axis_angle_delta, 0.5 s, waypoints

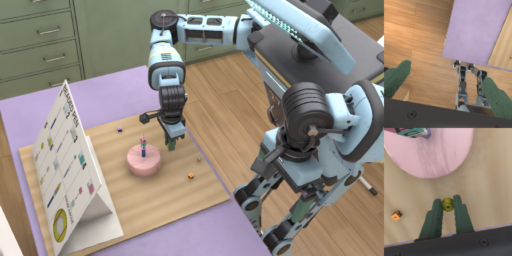R 430 -161 65, 1 1 -100, 0 -100 -1, 18. L 441 351 457, 0 0 -100, 0 -100 0, 110. Base. Camera 839 694 1109, -35 -61 -71, -90 44 6

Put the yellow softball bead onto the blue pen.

right position: 2.8 0.1 10.3; rotation: 0.01 0.00 -1.00 34.0; gripper: 0.0
left position: 0.0 0.0 0.0
base: 0.0 0.0 0.0
